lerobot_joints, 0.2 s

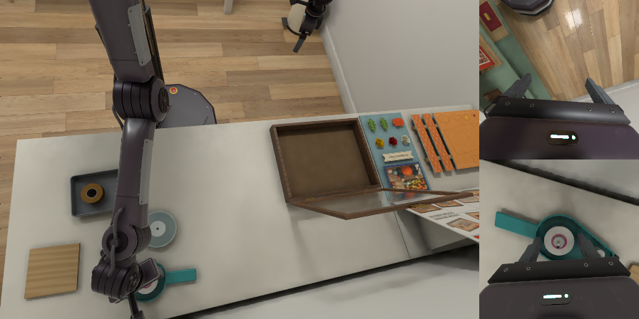R joints 17 21 75 55 11 -69 134, 281 -724 24, 17 -15 -97, -67 -74 0, 72. L joints 6 1 10 84 -5 -90 -5, 481 286 48, 0 0 -100, 0 100 0, 110. Torso joints 871. Base. Camera 365 -578 777, 6 35 -94, 94 31 17
{"right_j1.pos": 17.4, "right_j2.pos": 21.4, "right_j3.pos": 75.4, "right_j4.pos": 54.9, "right_j5.pos": 10.8, "right_j6.pos": -68.5, "right_j7.pos": 134.4, "right_grip.pos": 66, "left_j1.pos": 6.3, "left_j2.pos": 1.0, "left_j3.pos": 9.6, "left_j4.pos": 84.0, "left_j5.pos": -5.1, "left_j6.pos": -90.3, "left_j7.pos": -4.6, "left_grip.pos": 100, "t1.pos": 871.3, "forward.pos": 0.0, "left.pos": 0.0, "turn_left.pos": 0.0}

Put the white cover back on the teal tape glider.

{"right_j1.pos": 16.9, "right_j2.pos": 20.1, "right_j3.pos": 74.6, "right_j4.pos": 59.4, "right_j5.pos": 11.7, "right_j6.pos": -71.8, "right_j7.pos": 133.8, "right_grip.pos": 57, "left_j1.pos": 6.3, "left_j2.pos": 1.0, "left_j3.pos": 9.7, "left_j4.pos": 84.0, "left_j5.pos": -5.1, "left_j6.pos": -90.3, "left_j7.pos": -4.6, "left_grip.pos": 100, "t1.pos": 871.3, "forward.pos": -0.2, "left.pos": 0.0, "turn_left.pos": 0.0}
